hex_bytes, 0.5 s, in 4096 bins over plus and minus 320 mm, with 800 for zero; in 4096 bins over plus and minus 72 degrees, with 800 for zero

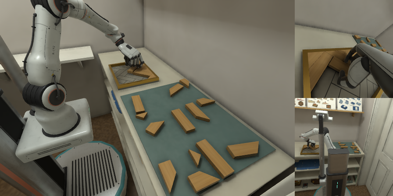R -99 453 969, 3 100 6, 93 -1 -38, 21, tips 24 37 155, 24 96 157, 9 64 90, -14 62 80, -32 59 72. Base. Camera 1326, 0 61 79, 100 0 0

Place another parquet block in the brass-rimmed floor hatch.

80F80C80E800800800D867FA79B8227F185A821800800800800800800800800800800800800
